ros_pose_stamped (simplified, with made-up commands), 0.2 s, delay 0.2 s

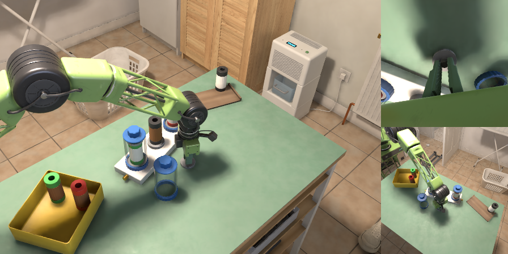R 1060 -165 11, 0 0 -100, -35 -94 0, 15. Base. Camera 520 -896 1054, 43 58 -69, 82 -58 3
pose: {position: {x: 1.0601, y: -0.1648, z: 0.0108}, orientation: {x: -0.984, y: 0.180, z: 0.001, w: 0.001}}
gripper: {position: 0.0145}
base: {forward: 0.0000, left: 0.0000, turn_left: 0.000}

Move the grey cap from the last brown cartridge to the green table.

pose: {position: {x: 1.0601, y: -0.1648, z: 0.0098}, orientation: {x: -0.984, y: 0.180, z: 0.000, w: 0.001}}
gripper: {position: 0.0286}
base: {forward: 0.0001, left: 0.0001, turn_left: 0.000}
